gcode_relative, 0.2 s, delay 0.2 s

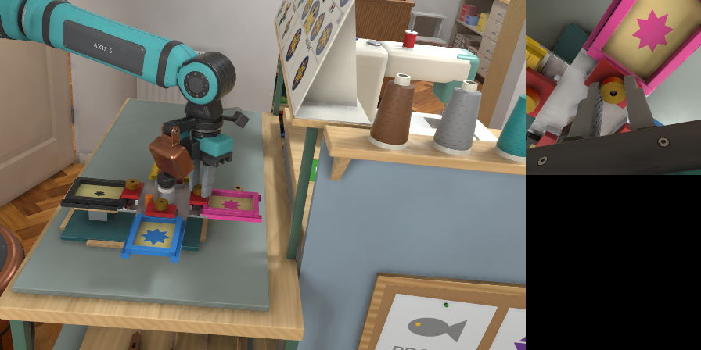R 753 -424 108, 0 0 -100, 65 -76 0, 24. Camera 641 -1324 620, 22 86 -46, 97 -19 11

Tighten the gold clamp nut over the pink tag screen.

G91 G1 X0.0 Y0.0 Z0.0 A-0.1 B-0.1 C-2.9 S0.4
